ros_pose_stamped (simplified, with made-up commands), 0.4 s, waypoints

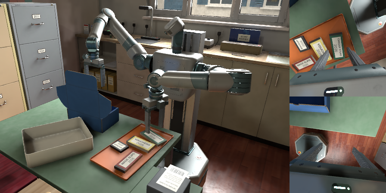R 347 -441 870, 0 0 -100, 0 -100 0, 128. L 524 125 809, 0 0 -100, -96 29 0, 76. Base. Camera 1378 597 1401, -78 -49 -40, -54 84 3
right_pose: {position: {x: 0.3467, y: -0.4405, z: 0.8701}, orientation: {x: -1.000, y: 0.000, z: 0.001, w: 0.001}}
right_gripper: {position: 0.1280}
left_pose: {position: {x: 0.5244, y: 0.1251, z: 0.8086}, orientation: {x: 0.594, y: -0.804, z: 0.000, w: 0.002}}
left_gripper: {position: 0.0760}
base: {forward: 0.0000, left: 0.0000, turn_left: 0.000}

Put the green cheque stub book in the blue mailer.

right_pose: {position: {x: 0.3468, y: -0.4405, z: 0.8702}, orientation: {x: -1.000, y: 0.000, z: 0.001, w: 0.001}}
left_pose: {position: {x: 0.5216, y: 0.1243, z: 0.7603}, orientation: {x: 0.594, y: -0.804, z: 0.000, w: -0.001}}
